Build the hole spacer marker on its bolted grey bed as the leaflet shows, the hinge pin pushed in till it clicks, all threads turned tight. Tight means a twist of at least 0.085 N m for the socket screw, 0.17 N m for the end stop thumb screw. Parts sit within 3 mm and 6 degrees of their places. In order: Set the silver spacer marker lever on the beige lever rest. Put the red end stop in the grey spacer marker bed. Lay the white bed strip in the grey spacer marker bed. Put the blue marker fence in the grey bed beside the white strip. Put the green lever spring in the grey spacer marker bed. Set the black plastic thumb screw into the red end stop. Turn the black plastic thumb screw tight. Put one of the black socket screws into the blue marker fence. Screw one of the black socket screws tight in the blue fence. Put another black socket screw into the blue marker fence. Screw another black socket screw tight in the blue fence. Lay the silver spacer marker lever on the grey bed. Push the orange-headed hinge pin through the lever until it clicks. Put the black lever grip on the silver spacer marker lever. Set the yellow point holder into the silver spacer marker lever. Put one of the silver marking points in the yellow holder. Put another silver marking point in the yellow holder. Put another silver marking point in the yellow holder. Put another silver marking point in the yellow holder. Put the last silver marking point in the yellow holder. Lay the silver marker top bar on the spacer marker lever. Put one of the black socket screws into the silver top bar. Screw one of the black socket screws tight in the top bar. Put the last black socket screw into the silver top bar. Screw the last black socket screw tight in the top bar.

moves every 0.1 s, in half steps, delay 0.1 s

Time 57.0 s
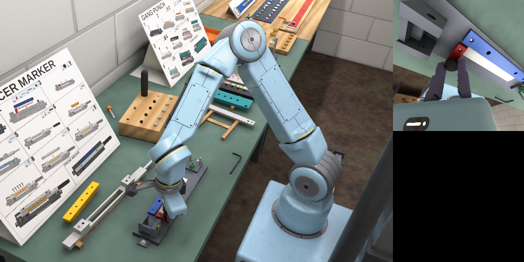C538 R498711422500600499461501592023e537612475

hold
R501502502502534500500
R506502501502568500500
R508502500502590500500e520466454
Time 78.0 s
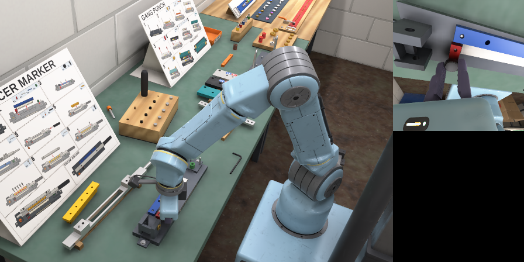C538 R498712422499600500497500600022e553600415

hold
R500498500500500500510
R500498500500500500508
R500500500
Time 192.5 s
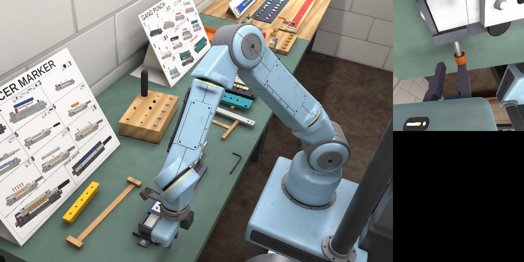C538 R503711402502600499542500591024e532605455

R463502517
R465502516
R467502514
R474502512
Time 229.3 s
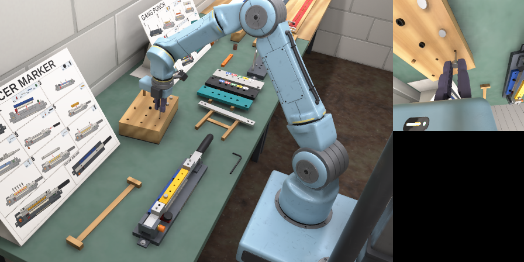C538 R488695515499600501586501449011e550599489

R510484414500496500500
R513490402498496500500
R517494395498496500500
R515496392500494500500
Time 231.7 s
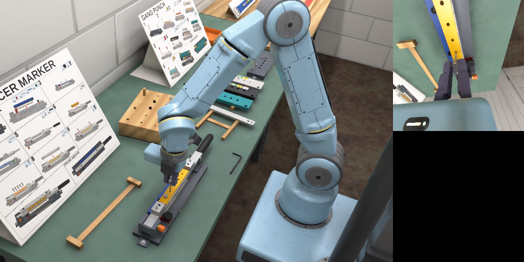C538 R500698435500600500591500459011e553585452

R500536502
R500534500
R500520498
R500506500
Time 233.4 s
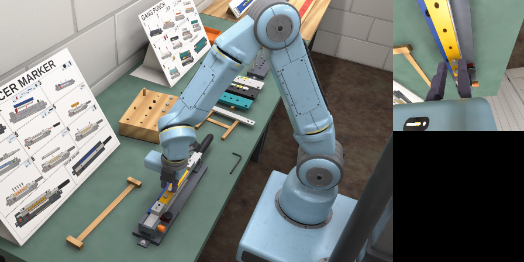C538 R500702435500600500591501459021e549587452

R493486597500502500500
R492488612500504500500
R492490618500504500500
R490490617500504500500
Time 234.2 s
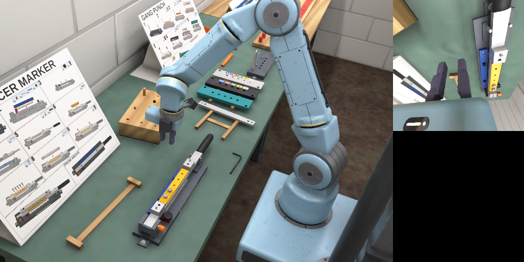C538 R496697481500600500589500454021e555589473

R492496620502504500500
R490496617
R491496615500504500500
R492496610500504500500
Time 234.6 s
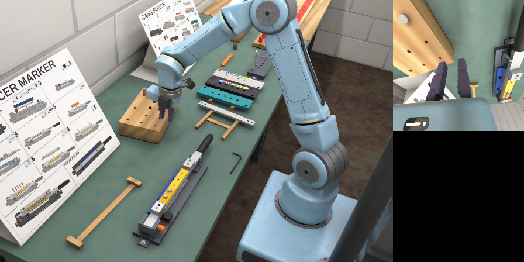C538 R494696507500600500588501452021e555594485

R493498589500504500500
R495500567
R497500534
hold
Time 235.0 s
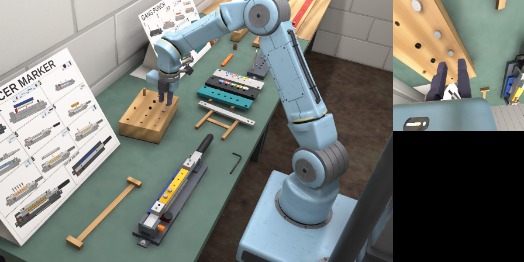C538 R493696527500600500586500450021e553600494

hold
hold
R495512495
R492524492
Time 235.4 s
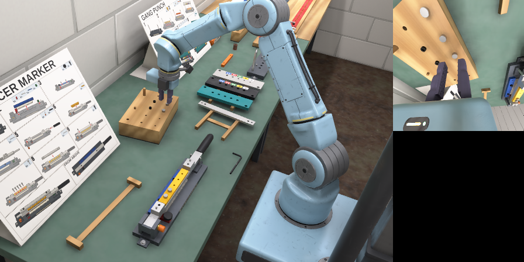C538 R492695528500600500586500450021e553601495

R492532492
R495530495
R497528497
R498524500
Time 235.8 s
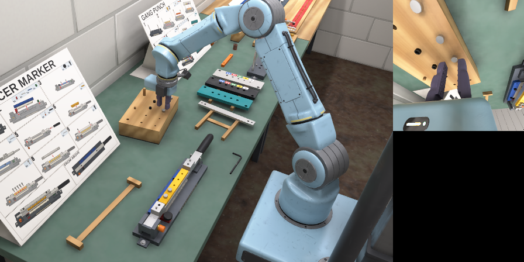C538 R491701526500600500586500450021e551603496

R498516500
R498506501
hold
hold
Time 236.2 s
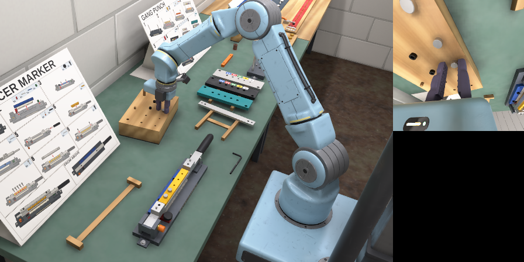C538 R490705526500600500586500450021e549605497

hold
R500500500500500500479
hold
hold
hold
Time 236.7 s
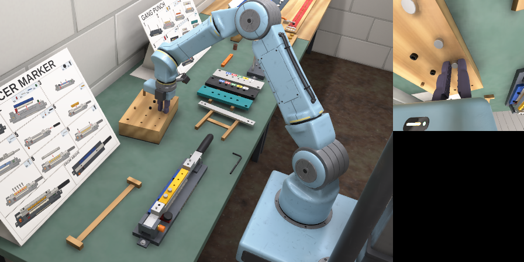C538 R490705527500600500586500450012e549605497

hold
hold
hold
hold
R500494500
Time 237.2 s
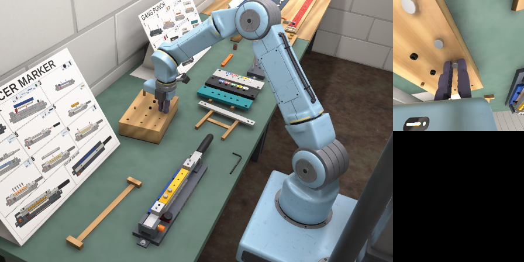C538 R490705527500600500586500450011e549605497

R500486500
R500476500
R500468500
R500462500
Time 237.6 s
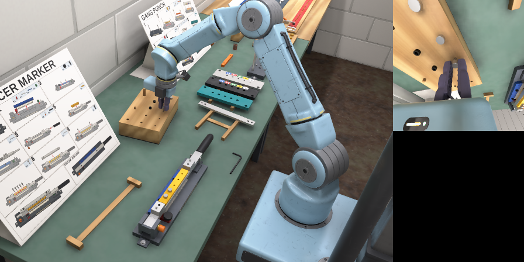C538 R490701527500600500586500450011e550604496

R501462494
R504466468
R508474436500498500500
R511480410500496500500
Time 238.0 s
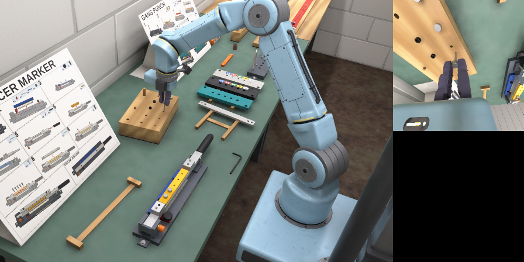C538 R491694522500600500586500450011e553600492

R514486396500496500500
R514490388500496500500
R515492386500494500500
R513494392
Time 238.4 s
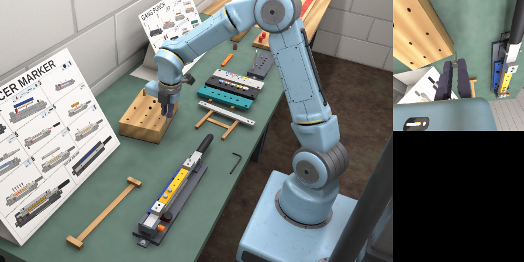C538 R494691499499600501588501453011e557591481

R514498390498496500500
R514500388498496500500
R516502390500496500500
R514504388500494500500
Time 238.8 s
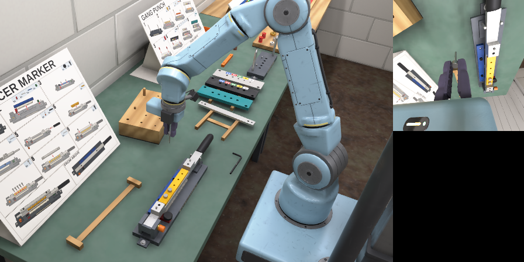C538 R498690475499600500590501455011e559586469

R514506388
R513512392498496500500
R513514400
R510518422
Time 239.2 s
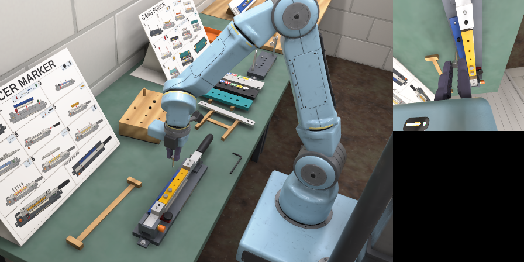C538 R501692451499600500591500459011e559583459

R508516446
R505510474500500500500
hold
hold
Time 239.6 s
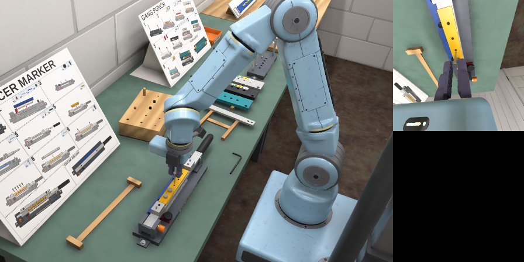C538 R503695441499600500591500459011e557584455

hold
hold
R498508500
R498516500499500498500
R500526500
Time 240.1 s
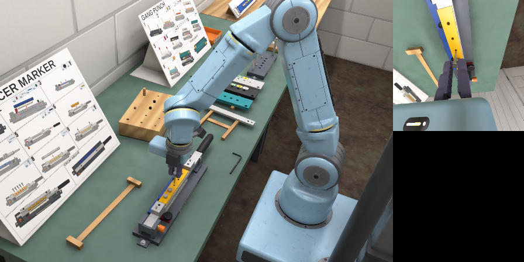C538 R503696441499600500591501459011e556584455

R500534500500500500500
R500538500
R500534500
R500520500
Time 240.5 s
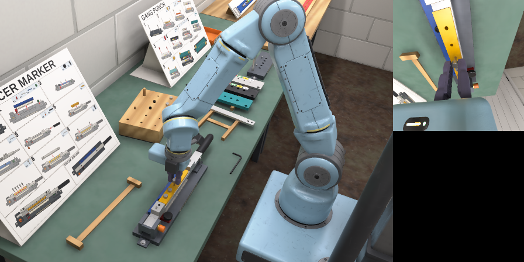C538 R502702441500600499591499459011e551587456

hold
hold
hold
R500500500500500500510
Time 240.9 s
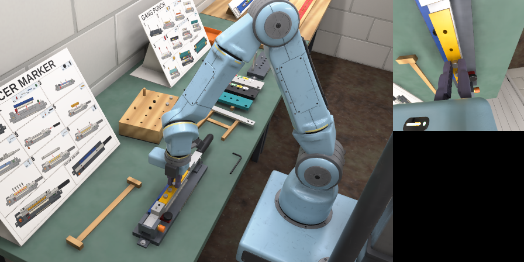C538 R502705441500600499591500459011e549588456

hold
hold
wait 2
R502498499
R502492499
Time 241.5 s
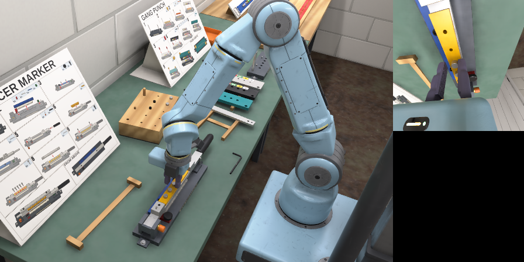C538 R503705441500600499591500459021e549588456

R502484499
R499480518
R498482549500502500500
R494488579
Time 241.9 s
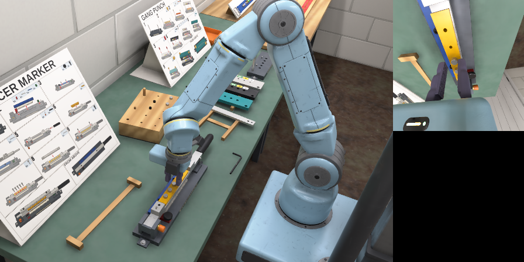C538 R503702442500600499591500459021e551587456

R491488597500502500500
R493490608500504500500
R492490610500504500500
R492492610500504500500
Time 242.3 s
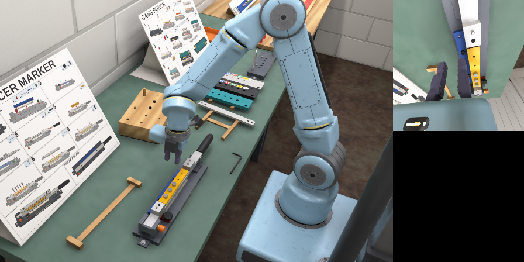C538 R501699462500600499590500457021e555587465

R492492610502504500500
R493492608502504500500
R492494610
R492494610500504500500
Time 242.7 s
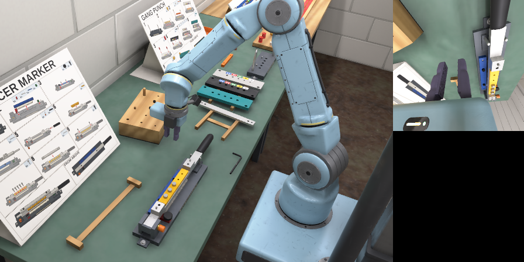C538 R499697486500600500589500454021e557589475

R492494610
R493496608500504500500
R493496608
R491498605502504500500
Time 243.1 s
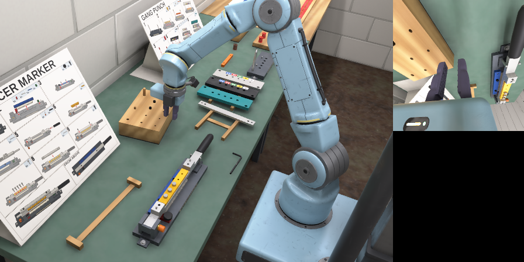C538 R497696510500600499588500452021e557594487

R492498603
R493498591500502502500
R496500571500502502500
R497500543502502500500
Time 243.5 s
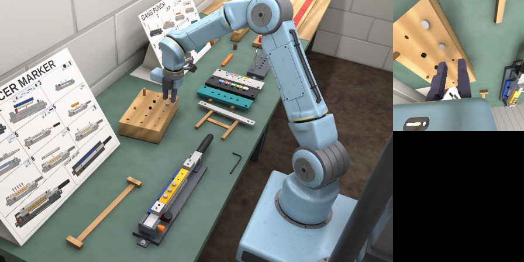C538 R496696532499600500587500450021e556601497

R497500518
R499500504
hold
hold
